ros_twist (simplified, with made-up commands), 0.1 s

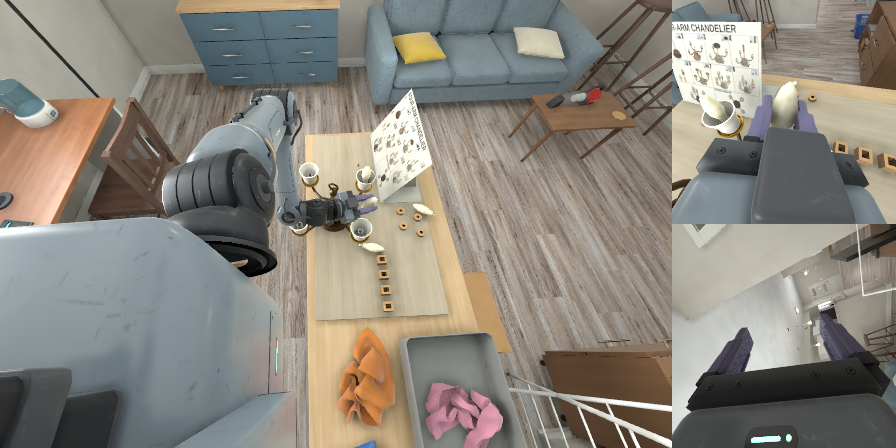R 579 -396 1560, 98 -5 18, 18 24 -95, 94. L 325 502 1056, 90 29 -33, 21 -94 -27, 33. Base. Head 85 63. Camera 166 62 1801, 4 44 -89, 100 -9 0

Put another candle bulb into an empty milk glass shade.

right_twist: {linear: {x: 0.000, y: 0.000, z: 0.000}, angular: {x: 0.00, y: 0.00, z: 0.00}}
right_gripper: {position: 0.094}
left_twist: {linear: {x: -0.008, y: -0.024, z: 0.020}, angular: {x: -0.16, y: -0.46, z: 0.11}}
left_gripper: {position: 0.029}
cmd_vel: {linear: {x: 0.000, y: 0.000}, angular: {z: 0.00}}
head: {pan: 0.00, tilt: 0.00}
